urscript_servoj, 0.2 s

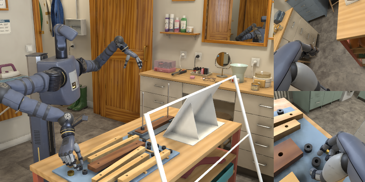R joints 78 110 -106 124 29 -65 140, 344 -593 29, 44 -3 -90, -6 -100 0, 19, tips 15 23 124, 15 70 125, 7 44 74, -10 40 66, -22 39 60. L joints 15 78 27 116 82 -98 21, 418 445 278, 0 0 -100, -100 0 0, 96, tips 15 12 123, 21 -106 124, 4 -106 125, -13 -107 122, -28 -104 102. Torso joints 676. Base. Camera 760 -1720 687, -14 96 -26, 99 14 0
servoj([1.3632, 1.9203, -1.8492, 2.1627, 0.4978, -1.1366, 2.4425]) # right
rq_move(204) # right
set_thumb([0.015, 0.023, 0.124]) # right
set_index([0.015, 0.070, 0.125]) # right
set_middle([0.007, 0.044, 0.074]) # right
set_ring([-0.010, 0.040, 0.066]) # right
set_little([-0.022, 0.039, 0.060]) # right
servoj([0.2535, 1.3622, 0.4651, 2.0258, 1.4251, -1.7124, 0.3579]) # left
rq_move(0) # left
set_thumb([0.015, 0.012, 0.123]) # left
set_index([0.021, -0.106, 0.124]) # left
set_middle([0.004, -0.106, 0.125]) # left
set_ring([-0.013, -0.107, 0.122]) # left
set_little([-0.028, -0.104, 0.102]) # left
set_torso([0.676])
set_base([0.000, 0.000, 0.0000])

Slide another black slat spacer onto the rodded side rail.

servoj([1.3592, 1.9141, -1.8597, 2.1579, 0.4867, -1.1308, 2.4569]) # right
rq_move(219) # right
set_thumb([0.015, 0.027, 0.124]) # right
set_index([0.015, 0.066, 0.125]) # right
set_middle([0.007, 0.044, 0.075]) # right
set_little([-0.021, 0.039, 0.060]) # right
servoj([0.2530, 1.3610, 0.4663, 2.0259, 1.4246, -1.7135, 0.3573]) # left
set_base([0.000, 0.000, -0.0006])
